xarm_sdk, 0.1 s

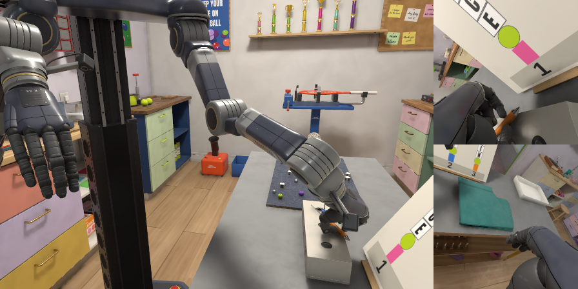R 355 -240 250, 0 0 -100, 100 0 0, 96, tips 15 -12 123, 21 106 124, 4 106 125, -13 107 122, -28 104 102. L 584 235 52, -35 19 -92, -48 -88 0, 3, tips 17 -34 106, 18 -61 107, 7 -43 72, -10 -40 64, -22 -39 59. Base. Camera 833 -312 412, -74 61 -28, 64 77 -2
right.set_servo_cartesian([355.1, -240.1, 249.6, -179.9, -0.1, 89.9])
right.set_gripper_position(850)
right.move_thumb(14.9, -12.0, 123.1)
right.move_index(21.1, 105.6, 124.2)
right.move_middle(4.0, 106.3, 125.3)
right.move_ring(-12.5, 106.7, 121.6)
right.move_little(-28.2, 104.3, 102.2)
left.set_servo_cartesian([583.7, 235.2, 52.1, 179.9, 23.6, -28.8])
left.set_gripper_position(27)
left.move_thumb(17.3, -34.2, 106.3)
left.move_index(18.4, -61.4, 107.3)
left.move_middle(6.6, -43.1, 72.1)
left.move_ring(-9.5, -40.5, 64.3)
left.move_little(-21.7, -39.4, 58.8)
base.move(0.0, 0.0, 0.0)

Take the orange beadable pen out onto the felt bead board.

right.set_servo_cartesian([355.1, -240.1, 249.6, -179.9, 0.0, 89.9])
left.set_servo_cartesian([583.7, 235.4, 52.1, 179.9, 23.6, -28.8])
left.set_gripper_position(59)
left.move_thumb(17.3, -31.2, 106.2)
left.move_index(17.3, -63.2, 107.8)
left.move_middle(6.6, -43.1, 74.1)
left.move_ring(-9.5, -40.5, 64.9)
left.move_little(-21.5, -39.4, 58.7)
base.move(0.2, 0.0, 0.0)
